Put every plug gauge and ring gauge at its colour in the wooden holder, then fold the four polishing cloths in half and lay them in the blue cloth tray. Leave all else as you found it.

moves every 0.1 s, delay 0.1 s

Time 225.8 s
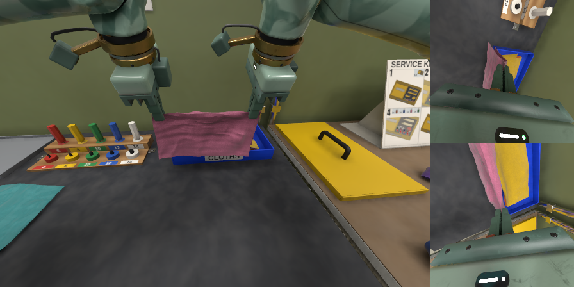C535 R524536332496593537492463592002e592506289 L472536327496593537491463592002e411502273 E494536

R510499535504500500500 L508499535505500500500
R507500534504500500500 L504499536505500500500
R505500535504500500500 L503499536504500501500
R505500536504500500500 L503500536504500501500
R505500535504500500500 L503500536505500501500
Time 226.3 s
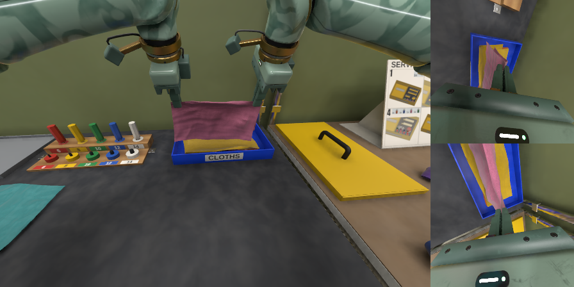C535 R529536351496590542492457590002e590509291 L477536346496591542491458590002e424507281 E494536

R504501535504500500500 L502500536505500501500
R504502534504500500500 L502501535504500500500
R502503529504501500500 L500503531503499500500
R501504524503501500500 L499504525503499501500
R500505520502500500500 L497505520503500501500
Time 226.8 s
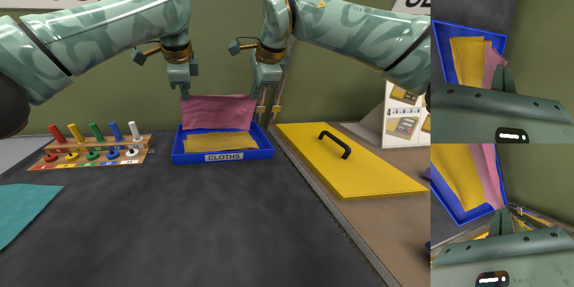C535 R531538370495588547492452588002e583512295 L480538365496588547491453588002e438513286 E494536

R499507516502500500500 L496506517
R498507513 L496506514
R499505510 L497504512
R499503507501500500500 L497503508502499501500
R499502505 L497502505
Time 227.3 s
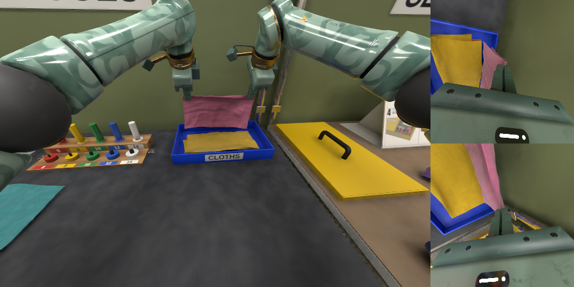C535 R531541378495587549492451587002e578515297 L479541374496587549492451587002e447516287 E494536

L496501503
L497499501500500500500
R500499499
hold
hold
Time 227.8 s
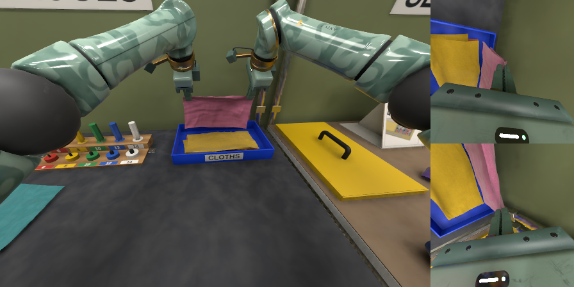C535 R531542380495587550492450586002e577515298 L479542376496587550492450586002e448517288 E494536

hold
hold
hold
hold
hold
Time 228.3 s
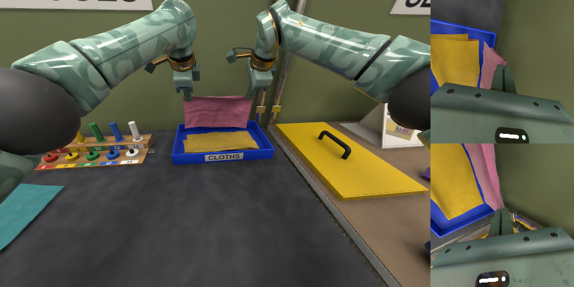C535 R531542380495587550492450586002e577515298 L479542376496587550492450586002e448517288 E494536

hold
hold
hold
hold
hold
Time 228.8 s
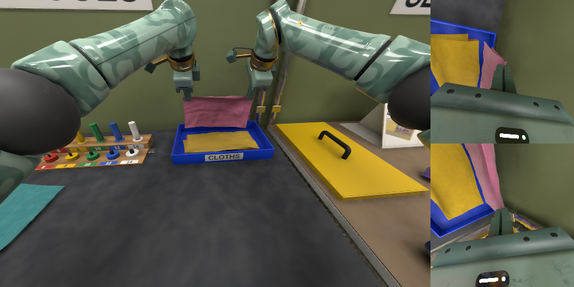C535 R531542380495587550492450586002e577515298 L479542376496587550492450586002e448517287 E494536

hold
hold
R500500499 L497500499
R500502498 L498502499
R500505498 L498504499
R500507498 L498506498
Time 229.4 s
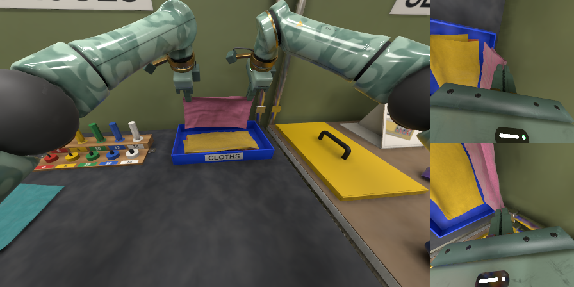C535 R531543380495587550492450586002e577516298 L479543376496587550492450586002e448517288 E494536

R500508496 L497508497
R500509495 L498509496
R500510492 L498509493
R501510489 L498509490e482500500
R500510487e513508499 L498509488
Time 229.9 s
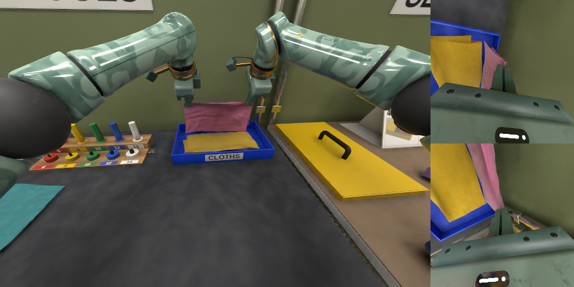C535 R531547378495586550492450586002e580518298 L479548374495586550492450586002e442520289 E494536

R501510487 L499509487
R501511487 L499511487
R501511486 L499511486
R501511485 L499511486
R501512485 L499511486
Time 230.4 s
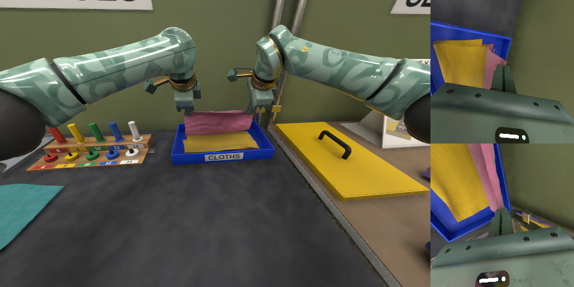C535 R531553372495586550492450586002e587521297 L480554367495586550492449586002e433520288 E494536

R501512485 L499511486
R501512485 L499511486
R501512485 L499512487
R501512486 L499512487
R501512486 L499512486
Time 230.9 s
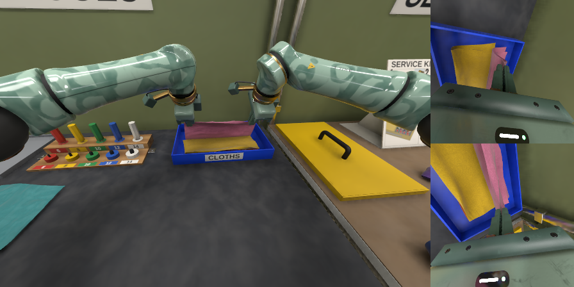C535 R532560365495586550492449586002e593525296 L480560361496586550492449586002e426522288 E494536

R500511485 L500511486
R500510486 L500510487
R501509488 L499509489
R501509489499500500500 L499508490
R501508489 L500508490499500500500
